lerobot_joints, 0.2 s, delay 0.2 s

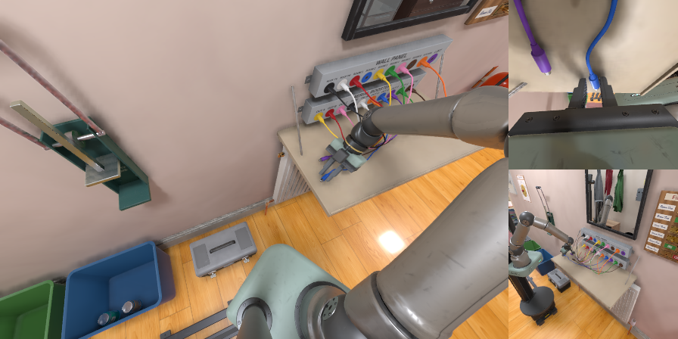R joints 6 34 29 109 5 64 -140, 403 183 897, -47 17 -86, -35 -94 0, 21. Torso joints 478. Camera -12 190 1475, 42 31 -85, 59 -81 0
{"j1.pos": 5.5, "j2.pos": 33.5, "j3.pos": 28.9, "j4.pos": 108.5, "j5.pos": 4.9, "j6.pos": 64.3, "j7.pos": -140.5, "grip.pos": 19, "t1.pos": 478.3}

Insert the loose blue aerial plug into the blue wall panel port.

{"j1.pos": 5.5, "j2.pos": 33.9, "j3.pos": 28.8, "j4.pos": 108.6, "j5.pos": 4.8, "j6.pos": 63.9, "j7.pos": -140.5, "grip.pos": 0, "t1.pos": 478.3}
